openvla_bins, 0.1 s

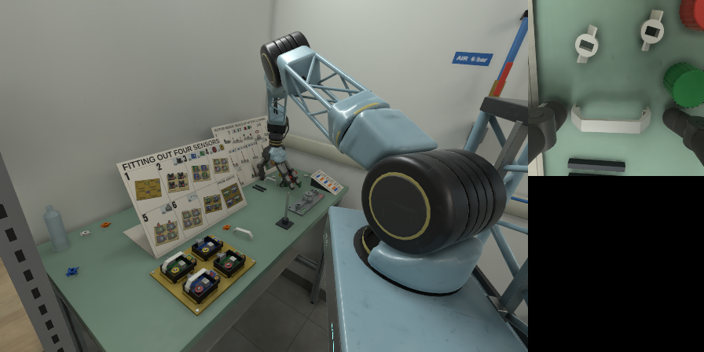R 39 19 1267, -7 91 42, 84 28 -47, 88, tips 0 -57 176, 30 125 157, 0 54 178, -30 125 157. Base. Camera 584, 8 -90 -43

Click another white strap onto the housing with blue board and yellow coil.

128 128 128 128 128 128 134 128 129 128 128 128 128 128 126 128 128 128 128 128 128 128
